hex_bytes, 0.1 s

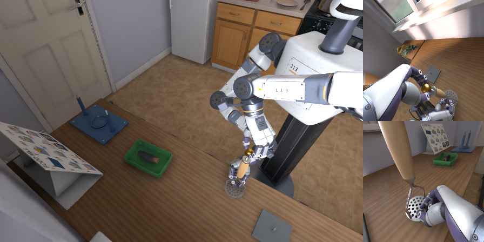R 246 840 413, -13 73 -67, -98 0 19, 0, tips 19 36 122, 17 55 122, 7 43 73, -10 41 64, -21 39 58. L 233 570 398, -1 100 0, -42 -1 91, 17, tips 16 -29 124, 24 -62 125, 7 -61 125, -10 -43 56, -22 -42 51. Base. Camera 854, 0 73 69, 100 0 0

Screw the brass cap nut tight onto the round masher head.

800800800800800800E8C8008008008008008008008008008008008008008008008037F5819800800800F97800800800800800800800800800800800800800800800800800800
